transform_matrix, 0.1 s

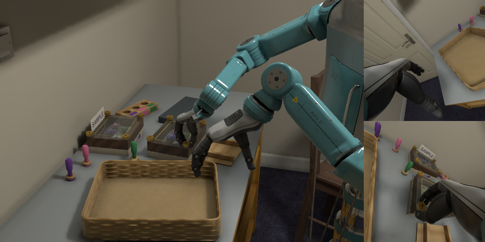R 503 -259 861, 0 0 -100, 58 -81 0, 26, tips 15 27 124, 24 68 126, 6 69 125. L 478 233 1056, 0 0 -100, -100 0 0, 96, tips 15 12 123, 21 -106 124, 4 -106 125. Base. Camera 652 1047 1547, -9 -90 -42, -99 10 -1
right matrix: 0.812 0.583 -0.002 0.503 0.583 -0.812 -0.003 -0.259 -0.003 0.001 -1.000 0.861; gripper: 0.026; thumb: 0.015 0.027 0.124; index: 0.024 0.068 0.126; middle: 0.006 0.069 0.125
left matrix: 0.000 -1.000 0.000 0.478 -1.000 0.000 -0.002 0.233 0.002 0.000 -1.000 1.056; gripper: 0.096; thumb: 0.015 0.012 0.123; index: 0.021 -0.106 0.124; middle: 0.004 -0.106 0.125
base: 0.000 0.000 0.000

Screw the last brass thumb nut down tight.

right matrix: 0.445 0.896 0.003 0.503 0.896 -0.445 0.001 -0.260 0.002 0.002 -1.000 0.862; thumb: 0.015 0.028 0.124; index: 0.024 0.066 0.125; middle: 0.006 0.066 0.125
left matrix: 0.000 -1.000 0.000 0.478 -1.000 0.000 -0.001 0.233 0.001 0.000 -1.000 1.056
